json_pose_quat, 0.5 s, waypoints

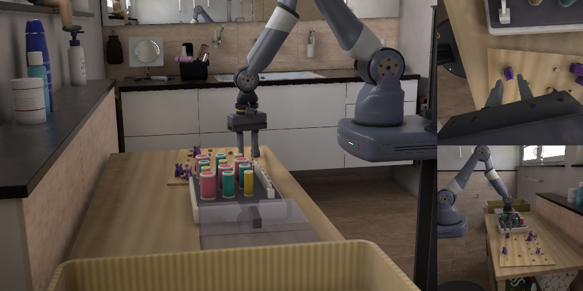R 465 -11 862, 0 0 -100, 97 24 0, 32. Base. Camera 703 1532 1256, -9 -97 -23, -99 10 -3
{"arm": {"position": [0.465, -0.011, 0.862], "rotation": [0.001, -0.615, -0.788, 0.001], "gripper": 0.032}, "base": [0.000, 0.000, 0.000]}

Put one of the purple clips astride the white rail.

{"arm": {"position": [0.462, -0.013, 0.824], "rotation": [-0.002, -0.612, -0.791, 0.003]}}
